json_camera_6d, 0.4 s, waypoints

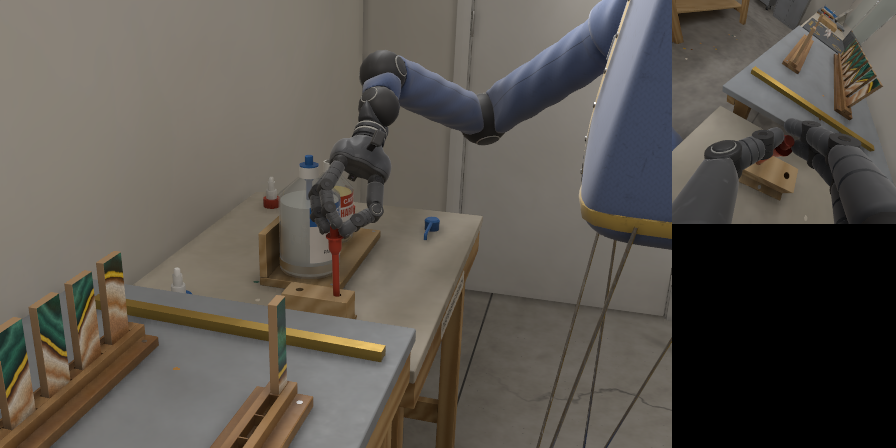R 8 -1 1337, -27 82 -51, -92 -38 -12, 4, tips 0 -11 177, 15 9 178, -15 21 178. Base. Camera 667, 0 -93 -36
{"arm": {"position": [0.008, -0.001, 1.337], "rotation": [0.291, -0.431, -0.854, -0.917, -0.380, -0.121], "gripper": 0.004, "thumb": [0.000, -0.011, 0.177], "index": [0.015, 0.009, 0.178], "middle": [-0.015, 0.021, 0.178]}, "base": [0.000, 0.000, 0.000]}

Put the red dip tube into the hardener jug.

{"arm": {"position": [0.008, -0.007, 1.335], "rotation": [0.292, -0.431, -0.854, -0.917, -0.381, -0.121], "gripper": 0.000, "thumb": [0.000, -0.004, 0.172], "index": [0.015, 0.004, 0.175], "middle": [-0.015, 0.012, 0.175]}, "base": [0.000, 0.000, 0.000]}
